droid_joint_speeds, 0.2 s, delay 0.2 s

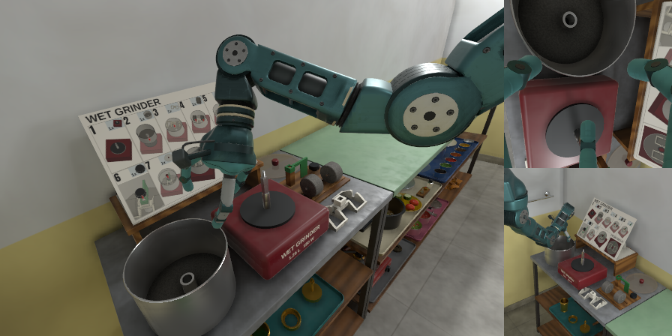R joints -52 40 72 35 -110 57, 375 485 247, 24 37 -90, 97 -4 24, 92, tips 0 -59 153, 45 26 153, -45 26 153. Torso joints 810. Base. Camera -19 478 514, 86 -16 -49, -25 -96 -12

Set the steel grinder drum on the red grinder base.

[-0.17, -0.10, 0.05, -0.71, -0.03, -1.20, 0.54, 0.000, 0.030, 0.000, -0.005, -0.003, 0.000, 0.005, -0.003, 0.000, 0.000, 0.000, 0.000, 0.00]
